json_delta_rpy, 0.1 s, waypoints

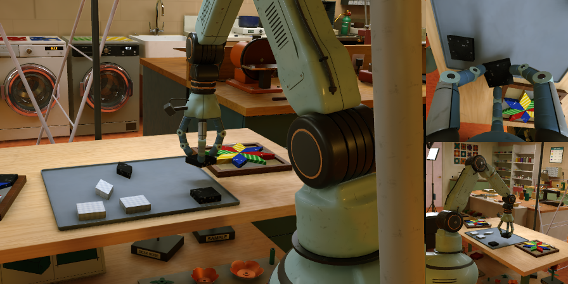R 232 -376 936, 0 1 -100, 15 -99 -1, 49, tips 0 -32 147, 28 17 147, -28 18 147. Base. Camera 82 788 1314, 10 -95 -29, -99 -11 4

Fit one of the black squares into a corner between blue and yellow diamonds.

{"arm": {"position": {"x": -42.4, "y": -81.4, "z": -11.8}, "rotation": {"roll": -0.5, "pitch": -0.3, "yaw": 46.5}, "grip": 0.25, "thumb": {"thumb_x": 0.0, "thumb_y": 7.8, "thumb_z": -2.6}, "index": {"index_x": -9.5, "index_y": -6.3, "index_z": -3.3}, "middle": {"middle_x": 9.8, "middle_y": -6.8, "middle_z": -3.4}}, "base": {"forward": 0.1, "left": 0.2, "turn_left": 0.0}}
